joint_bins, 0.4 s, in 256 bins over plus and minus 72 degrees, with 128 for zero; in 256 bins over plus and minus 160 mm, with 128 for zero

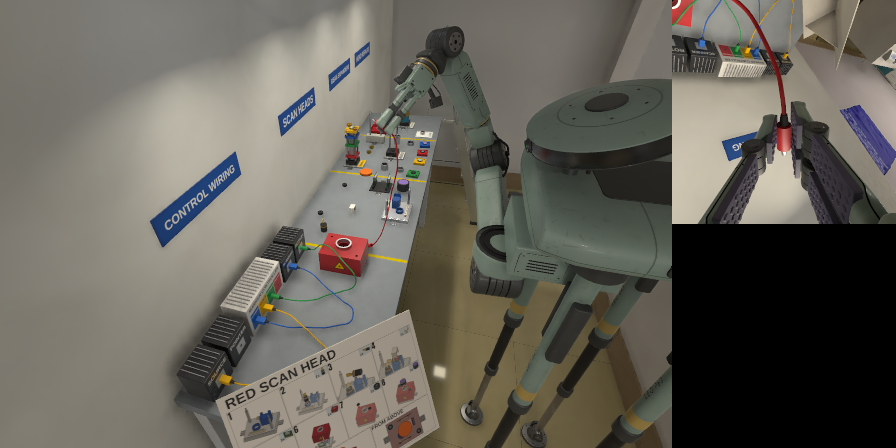R joints 85 111 -28 84 144 -98 20, 539 -98 1350, 43 68 -60, -52 72 46, 12. Torso joints 603. Base. Camera 376 703 1672, 29 -74 -61, -95 -32 -5

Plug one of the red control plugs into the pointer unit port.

110 125 130 130 125 131 165 1 127 128 128 128
